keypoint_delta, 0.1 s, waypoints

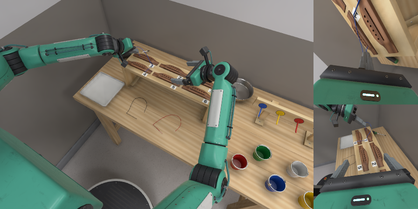R 92 622 565, -66 52 54, 63 -2 78, 110. L -128 663 754, 51 66 55, -80 59 3, 0. Camera 871, -3 84 54, 100 3 0

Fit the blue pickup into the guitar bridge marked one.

R500500499 L516509486481491522492494514
